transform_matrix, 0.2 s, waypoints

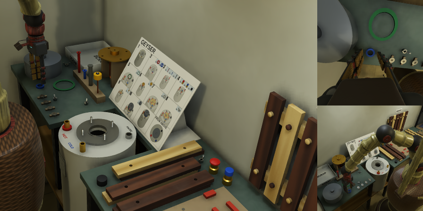R 302 505 48, 0 -1 -100, 26 -97 1, 48. Base. Camera 5 -1181 986, 40 75 -54, 90 -43 7
matrix: 0.965 0.261 0.001 0.302 0.261 -0.965 -0.007 0.505 -0.001 0.007 -1.000 0.048; gripper: 0.048
base: 0.000 0.000 0.000

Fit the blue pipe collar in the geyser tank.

matrix: 0.968 0.253 0.000 0.300 0.253 -0.968 -0.008 0.500 -0.002 0.008 -1.000 0.033
base: 0.001 -0.001 0.000
